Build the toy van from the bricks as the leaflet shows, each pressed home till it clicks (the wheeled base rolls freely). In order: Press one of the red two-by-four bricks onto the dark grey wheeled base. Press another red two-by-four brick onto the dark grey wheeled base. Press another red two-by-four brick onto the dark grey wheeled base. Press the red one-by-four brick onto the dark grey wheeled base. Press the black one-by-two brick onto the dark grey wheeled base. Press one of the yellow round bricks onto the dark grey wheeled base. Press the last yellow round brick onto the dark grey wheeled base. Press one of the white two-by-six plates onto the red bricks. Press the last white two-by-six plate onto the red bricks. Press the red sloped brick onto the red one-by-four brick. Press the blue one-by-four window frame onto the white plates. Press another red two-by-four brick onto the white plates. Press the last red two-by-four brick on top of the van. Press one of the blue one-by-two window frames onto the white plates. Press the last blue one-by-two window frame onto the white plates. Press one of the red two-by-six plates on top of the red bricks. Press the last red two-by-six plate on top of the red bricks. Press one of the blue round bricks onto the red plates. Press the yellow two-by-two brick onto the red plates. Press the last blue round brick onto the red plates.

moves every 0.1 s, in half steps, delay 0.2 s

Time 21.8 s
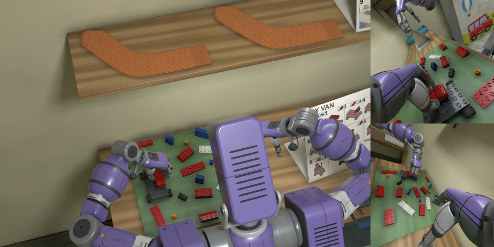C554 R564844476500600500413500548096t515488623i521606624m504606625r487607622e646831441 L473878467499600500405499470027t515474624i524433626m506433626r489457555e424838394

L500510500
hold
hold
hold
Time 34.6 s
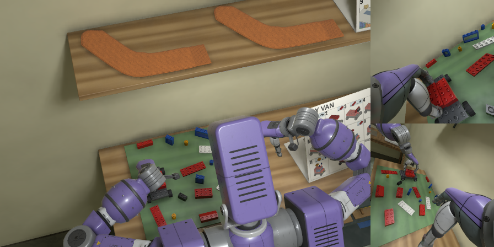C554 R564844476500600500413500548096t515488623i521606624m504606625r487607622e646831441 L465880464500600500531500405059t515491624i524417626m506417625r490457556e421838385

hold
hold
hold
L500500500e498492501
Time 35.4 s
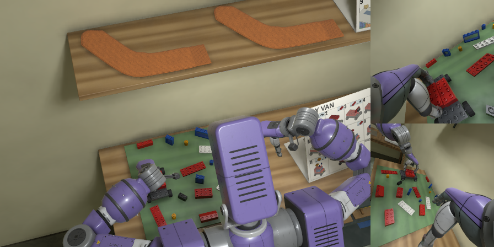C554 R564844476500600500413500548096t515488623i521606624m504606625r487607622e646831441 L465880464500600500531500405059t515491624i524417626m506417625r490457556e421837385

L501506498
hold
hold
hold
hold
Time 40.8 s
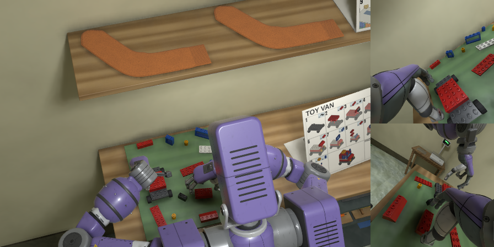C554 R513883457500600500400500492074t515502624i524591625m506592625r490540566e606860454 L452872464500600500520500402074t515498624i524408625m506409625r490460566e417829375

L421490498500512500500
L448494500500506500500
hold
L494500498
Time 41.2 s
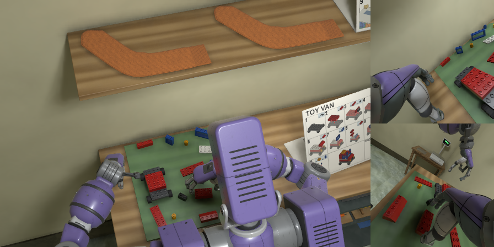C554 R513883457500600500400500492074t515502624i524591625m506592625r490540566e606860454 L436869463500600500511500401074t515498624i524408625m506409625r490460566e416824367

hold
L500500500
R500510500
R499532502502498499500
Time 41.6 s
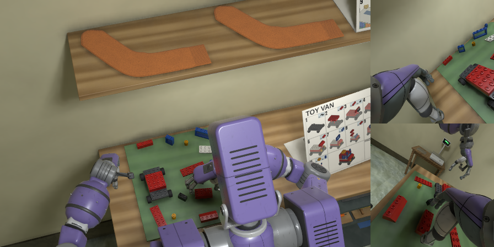C554 R513883457500600500400500492074t515502624i524591625m506592625r490540566e606860454 L434869463500600500511500401074t515498624i524408625m506409625r490460566e416824366

R499538502t500506500i500495500m500494500
R500528500t500512500i500489500m500489500
R500512500t500512500i500488500m500488500
Rt500511500i500488500m500488500
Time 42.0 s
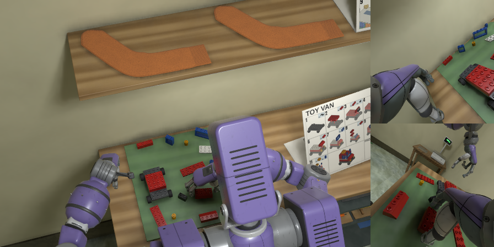C554 R513889457500600501400501491063t515508624i524586625m506586625r490540566e607862452 L434869463500600500511500401074t515498624i524408625m506409625r490460566e416824367

Rt500503500i500499500m500499500r500500499
Rt500510500i499498500m500498499r500500497
Rt501517499i499496500m500496499
Rm500494499r500500497
Ri499493500m500493499r500500497
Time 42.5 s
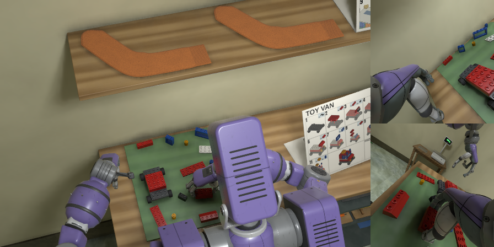C554 R513889457500600501400500491060t515509625i524583626m506584625r490540565e607862452 L434869463500600500511500401074t515498624i524408625m506409625r490460566e416824367

Rr500500497
Rr500500497
R494490498500498500500r500501497
R484468498500496500500
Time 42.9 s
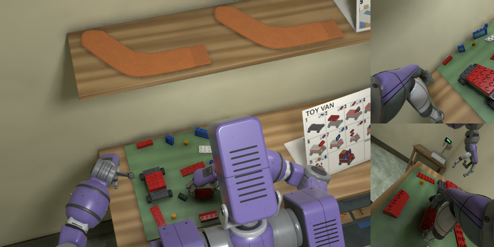C554 R513889457500600501400500491059t515510625i523584626m506584625r490540560e607862452 L435869463500600500511500401074t515498624i524408625m506409625r490460566e416824367

R459450497500490500500i500493499r500501497
R429444494500486500500
R405448490499482498500
R397458489501482498500r500501499
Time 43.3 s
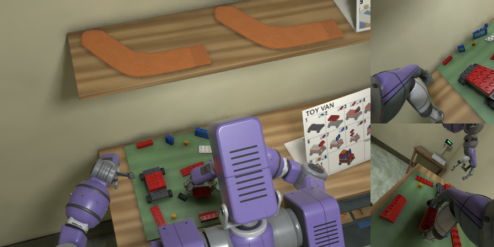C554 R507882457500600501401500486059t515510625i524583626m506584625r490542557e597859457 L435869463500600500511500401074t515498624i524408625m506409625r490460566e416824367

R391466488500482500500
R393476488500484500500
R407488490502488501500
R429502492502492501500
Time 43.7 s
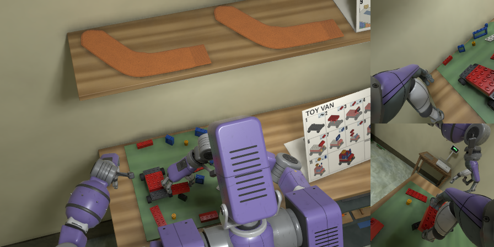C554 R483873454502600500404502473059t515510625i524583625m506584625r490543556e573853460 L434869463500600500511500401074t515498624i524408625m506409625r490460566e416824367

R455510496
R482506499
hold
R500500500
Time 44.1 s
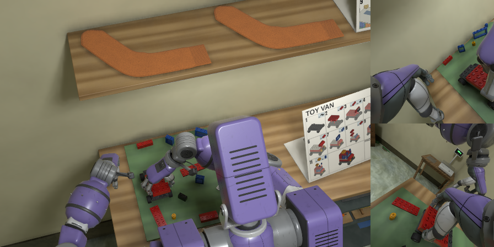C554 R473874453502600501405502469059t515510625i524583625m506584625r490543556e563850459 L434869463500600500511500401074t515498624i524408625m506409625r490460566e416824367

hold
R500504500499500502500
R500512500501500502500
R500518500501500502500
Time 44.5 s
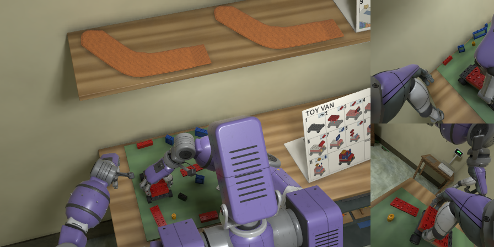C554 R473875453501600501405501469059t515510625i524583625m506584625r490543556e563851459 L434869463500600500511500401074t515498624i524408625m506409625r490460566e416824367

R501520502
R501518504
R499516504
R499514502
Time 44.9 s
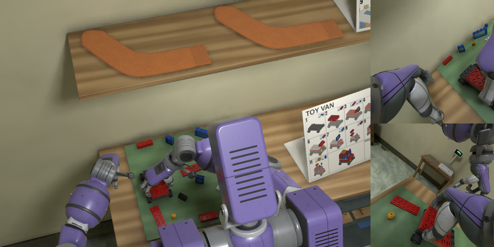C554 R473878453500600502405501469059t515510625i524583625m506584625r490543556e565853458 L434869463500600500511500401074t515498624i524408625m506409625r490460566e416824367

R500510500
R500506500
hold
hold
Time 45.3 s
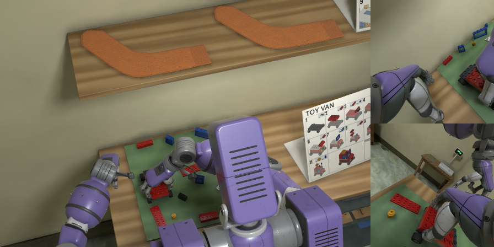C554 R473880453500600502405501469059t515510625i524583625m506584625r490543556e565854457 L434869463500600500511500401074t515498624i524408625m506409625r490460566e416824367

hold
R500504500t502526496i499488499m500488497r500500501
R500506500t503540490i498481497m499481495
R500510500t504543489i498479497m499480495
R500514500t504543488i498478497m499479495r500500499
R500516500
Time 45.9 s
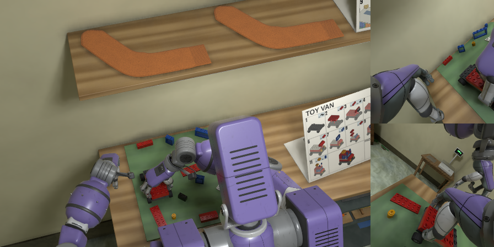C554 R473880453500600502405501469057t515511624i523583625m506583625r490543557e565854457 L435869463500600500511500401074t515498624i524408625m506409625r490460566e416824367

R500520500r500501499
R500522500
R500526500
R500530500
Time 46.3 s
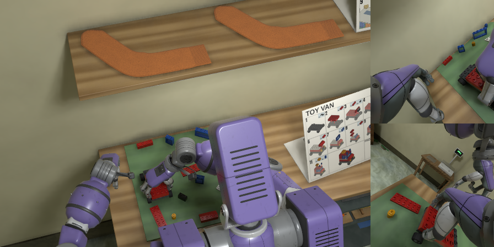C554 R473881453500600502405500469057t515510624i523582625m506582625r490543556e565854457 L435869463500600500511500401074t515498624i524408625m506409625r490460566e416824367

R500530500
hold
hold
R500516500
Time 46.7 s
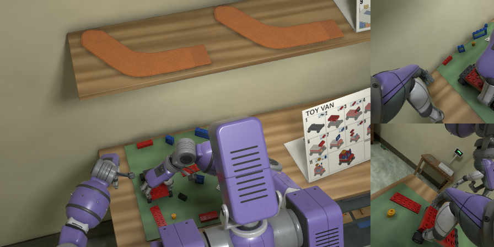C554 R473881453499600502405500469057t515510624i523582625m505582625r490543556e565855457 L435869463500600500511500401074t515498624i524408625m506409625r490460566e416824367

R500506500
R500506500
hold
hold
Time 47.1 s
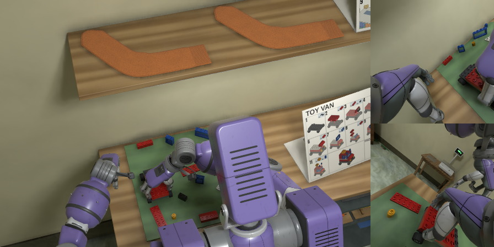C554 R473881453500600502405501469057t515510624i523582625m505582625r490543556e565854457 L434869463500600500511500401074t515498624i524408625m506409625r490460566e416824367

hold
hold
R500504500
R500502500t502534493i499484498m500484497
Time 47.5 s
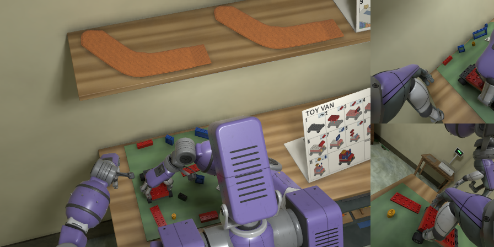C554 R473881453500600502405501469057t515510624i523582625m505582625r490543556e565854457 L435869463500600500511500401074t515498624i524408625m506409625r490460566e416824367

Rt501512499i500494500m500494499
Rt500499500i500501500m500501500
Rt500499500i500501500
Rt500499500i500502500m500502500
Rt500499500i500502500m500502500
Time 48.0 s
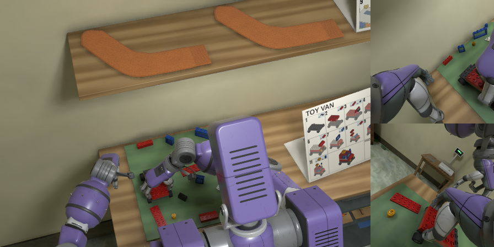C554 R473881453500600502405501469061t515508624i523584625m506584625r490543556e565854457 L434869463500600500511500401074t515498624i524408625m506409625r490460566e416824367

Rt500495500i500505500m500505500r500499502
Rt500492500i500509500m500509500r500499505
Rt500495500i500506500m500506500r500499505
Ri500502500m501502500r500499505
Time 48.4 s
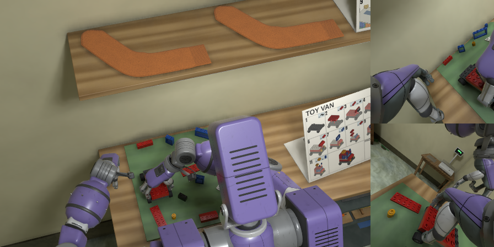C554 R473881453500600502405501469071t515503624i523590625m506589625r490543558e565854457 L434869463500600500511500401074t515498624i524408625m506409625r490460566e416824367

R500496500t500501500r500499505
R500476500r500498504
R500456500r500499503e496474513
R500464500
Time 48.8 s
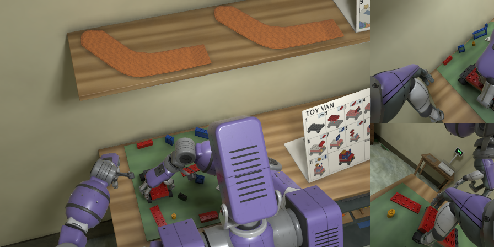C554 R473880453500600502405501469075t515501624i523592625m507592625r490541564e565854457 L434869463500600500511500401074t515498624i524408625m506409625r490460566e416824367

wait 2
R500500500
hold
Rt500499500i499502500m499494499
Rt501495500i497507500m498474491
Rt501490500i494511499m499460473
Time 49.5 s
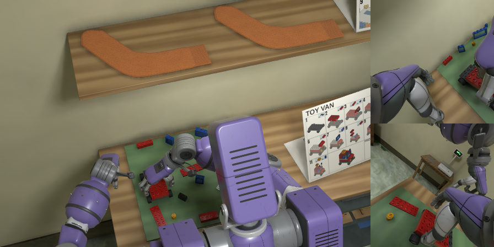C554 R473875453500600502405501469075t515501624i523592625m506590625r490541566e564851459 L434869463500600500511500401074t515498624i524408625m506409625r490460566e416824367

Rt500488499i493511498m500463457
Ri496507499m499479461
Rt500496499
Ri498500500m501498491
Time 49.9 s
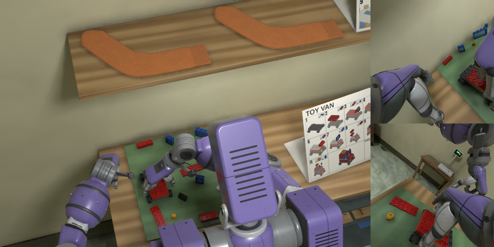C554 R473875453500600502405501469071t515490624i519604624m504547589r490541566e564851459 L434869463500600500511500401074t515498624i524408625m506409625r490460566e416824367

hold
R499500504t500503501i499497501
R495502519506498502500t500508501i499492501
R488504540513498506500t500511501i500488501
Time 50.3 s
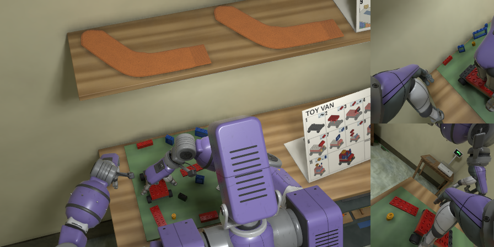C554 R473875453500600502405501469071t515488623i515605624m506544574r490541566e564851459 L434869463500600500511500401074t515498624i524408625m506409625r490460566e416824367

R482508563519498507500t500511500i500494500
R477508581523500509500t500505500i500495500
R474508590526500510500
R474506590526498512500t500501500
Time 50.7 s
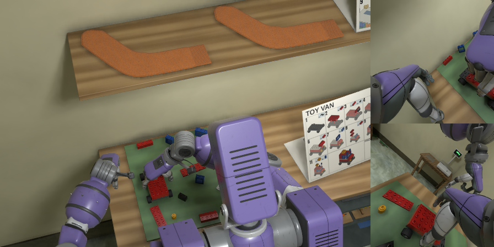C554 R469876466496599513405500468053t515501624i515594625m506544574r490541566e563849459 L434869463500600500511500401074t515498624i524408625m506409625r490460566e416824367

R474508592528498512500
R474506592528498512500
R475508595528500510500
R474510590526500510500e480474503
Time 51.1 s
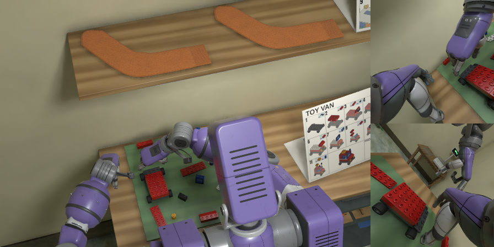C554 R464878483489595529406499467051t515502624i515591625m506544574r490541566e560846460 L434869463500600500511500401074t515498624i524408625m506409625r490460566e416824367

R475514587524498509500e477462506
R476516583520498510500e470456504
R481520565512500508500e466466496
R487522544509500505500e469478493
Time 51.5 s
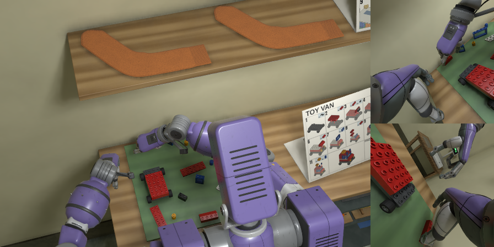C554 R459880502483588545406499466050t515502624i515591625m506544574r490541566e554839460 L434869463500600500511500401074t515498624i524408625m506409625r490460566e416824367

R493514523e479490494
Re492496500
hold
hold
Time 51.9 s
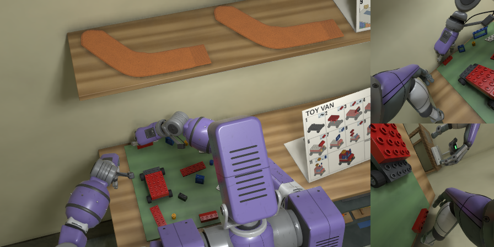C554 R457883511480585549406498466050t515502624i515591625m506544574r490541566e550836459 L434869463500600500511500401074t515498624i524408625m506409625r490460566e416824367

R498500499
hold
R500508500
R501522498
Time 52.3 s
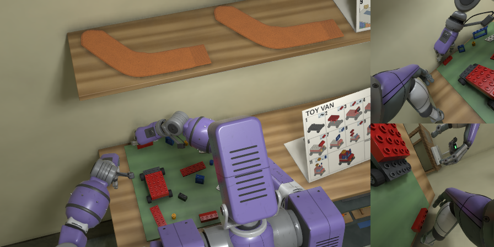C554 R456883511480585549406498466050t515502624i515591625m506544574r490541566e550836459 L434869463500600500511500401074t515498624i524408625m506409625r490460566e416824367

R499532498e493502496
R499530498
R500522500501500498500t500506500i500495500
R502518501t500512500i500489500
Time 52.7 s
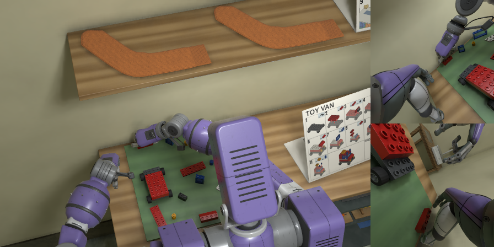C554 R456888510480585549406498466050t515502624i515591625m506544574r490541566e549836458 L434869463500600500511500401074t515498624i524408625m506409625r490460566e416824367

Rt500512500i500488500
R500504500t500511500i500488500
R500502500t500502500i500497500
Rt501508500i501492500m501500498r500500498
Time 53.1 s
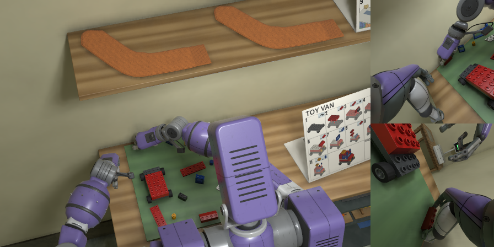C554 R456890510481585549406499466040t515509624i514584626m506544574r490541566e548837457 L434869463500600500511500401074t515498624i524408625m506409625r490460566e416824367

Rt501514499i502486499m501500497r500500497
Rt501515499m500500497
Rt501515499i501485499m500500497r500500497
Rt501515499m500500497r500500497
Rm500500497
R507494498m500500497r500500497e520494512
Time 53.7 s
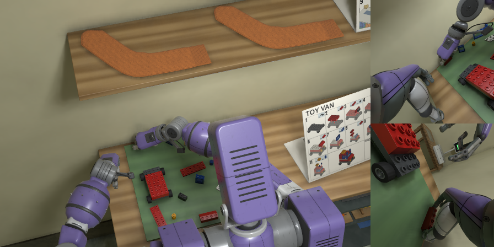C554 R456890510481585549406499466038t515510624i515583626m506544570r490541562e548837457 L434869463500600500511500401074t515498624i524408625m506409625r490460566e416824367

R523480492e552488529
R549472483500502500500m500500497r500501497
R575474469499502502500
R593484460m500500497r500501498
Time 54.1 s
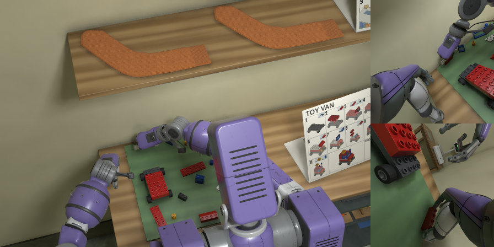C554 R459888509481585550406499466038t515510624i515583626m506544567r490541559e557836463 L434869463500600500511500401074t515498624i524408625m506409625r490460566e416824367

R599488458500502500500
R599496458500502500500
R597502459m500501499r500501499
R583510463
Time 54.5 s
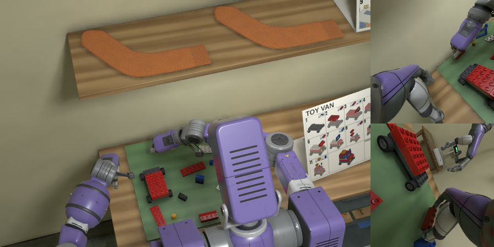C554 R478884501481584551405499468038t515510624i515583626m506544563r490542556e583835468 L434869463500600500511500401074t515498624i524408625m506409625r490460566e416824367

R564516473500502500500
R538518484
hold
hold
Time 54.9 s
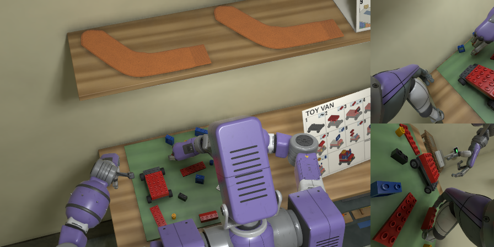C554 R494887495481584551405498468039t515510624i515583626m506545563r490543555e598838467 L435869463500600500511500401074t515498624i524408625m506409625r490460566e416824367

hold
hold
R502508501498498499500e499494502
R501514502
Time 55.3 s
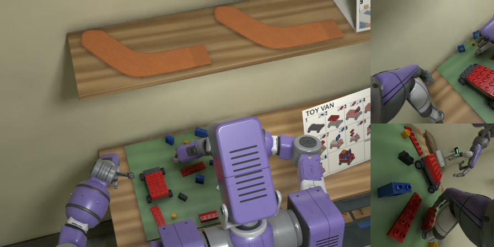C554 R495887494481584551405498469039t515510624i515583626m506545563r490543555e598838467 L434869463500600500511500401074t515498624i524408625m506409625r490460566e416824367

R501516502500498500500
R500512500
R500508500
hold
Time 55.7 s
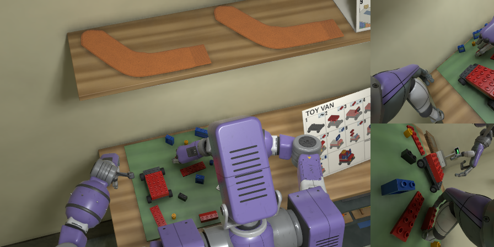C554 R495890495481584550406498467039t515510624i515583626m506545563r490543555e598838467 L434869463500600500511500401074t515498624i524408625m506409625r490460566e416824367

R500502500
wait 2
Lt516491502i500491498m500496501r500500501
Lt545467494i501477493m500483500r500501516
Lt555441478i502463484m499461494r497475547
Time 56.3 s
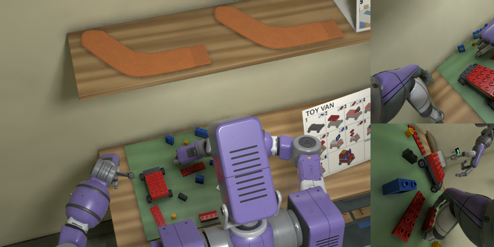C554 R495890494481584550406498467039t515510624i515583626m506545563r490543555e598838467 L434869463500600500511500401074t519496625i524407625m506408625r490460566e416824367

Lt536425459i502462478m498453484r493423547
Lt498429455i501476484m498464483r493402517
Lt484455470i500489491m499481487r496425487
Lt484477483i500494493m500492493r499469482
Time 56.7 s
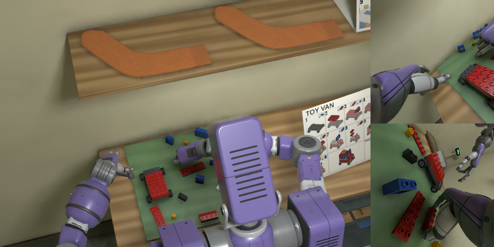C554 R495890494481584550406498467039t514510624i515583626m506545563r490543555e598838467 L434869463500600500511500401042t573418589i526363604m505359613r484391620e416824367

Lt494495498i497506506m499503502r500491492
Lt497513509i491535523m499538518r500518511
Lt490529515i491571528m500586505r504570513
Lt479541509i495580515m502592469r507595480
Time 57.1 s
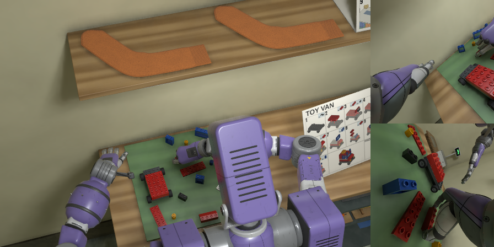C554 R495890494481584550406498467039t514510624i514583626m506545563r490543555e598838467 L434869463500600500511500401018t557400578i522370610m504363615r483364606e416824367

Lt469543496i499553502m502561453r506573453
Lt476531493i500522497r504529453
Lt485519495i500504499m501503488
Li501503499m500501494r500500492
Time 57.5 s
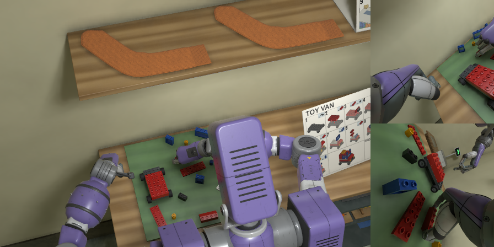C554 R495890494481584550406498467039t514510624i514583626m506545563r490543555e598838467 L434869463500600500511500401000t528451583i516447626m506456579r490460570e416824367

Rt501512499i501489499 L504500499t497502498
Rt500504500i500496500 L521502493504508501500t499501499i500503499m500500497
Rt500499500i500501500 L541506489508518500500t499500499
Rt500499500i500501500 L557506483512526501500
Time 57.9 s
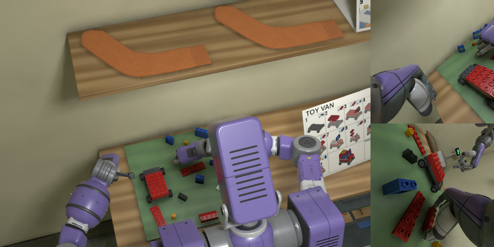C554 R495890494481584550406498467039t514510624i514584625m506545563r490543555e598838467 L436869463500600501509501400000t522456581i518453624m506457575r490460566e416824366

Rt500498500i500502500 L568506482513528499500t499500500
Rt500498500i500502500 L573504479513530498500
Rt500494500i500506500m500500502r500499502 L571504479513530498500
Rm500499506r500499505 L571504479513530498500
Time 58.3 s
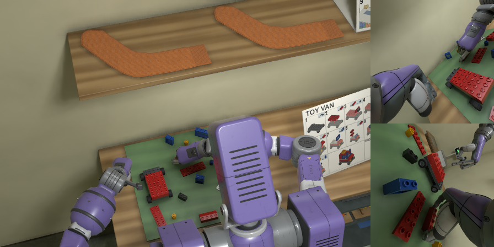C554 R495891494481584550406498467043t514507624i514586625m506545563r490543555e598838467 L449870459501599510490510401000t521456580i517453624m506456574r490460566e416823362

Rt501497500i501504500r500499505 L570504480514530496500
Rt501499500m500500506r500499506 L570508480514530496500
R500498500m500500506r500499505 L566512481512526495500
R500486500495500496500r500499505 L554518484507520496500
